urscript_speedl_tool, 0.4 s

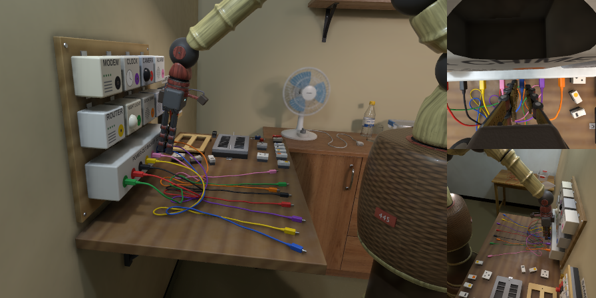R -162 278 869, -19 98 2, 10 0 100, 18. Base. Camera 405, 1 31 95, 100 -4 0

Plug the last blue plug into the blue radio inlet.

speedl(in_tool([-0.023, -0.003, -0.083, 0.03, -0.01, -0.15]), a=5)
rq_move(221)
set_base([0.000, 0.000, 0.000])
